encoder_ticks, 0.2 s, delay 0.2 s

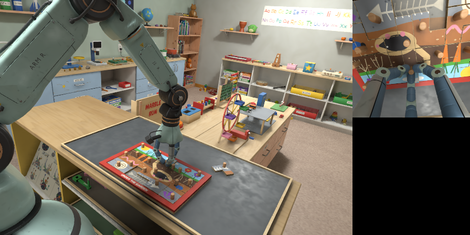R joints 102 38 106 13 40 -75, -135 -480 41, 0 2 -100, 79 -61 -1, 6, tips 0 -12 145, 10 6 145, -9 5 144. Torso joints 258. Base. Camera -556 89 511, 53 -76 -39, -80 -60 8
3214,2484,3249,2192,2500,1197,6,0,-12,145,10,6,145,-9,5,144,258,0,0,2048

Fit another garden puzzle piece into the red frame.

3214,2487,3249,2193,2498,1197,5,0,-13,145,11,7,145,-10,6,145,258,0,0,2048
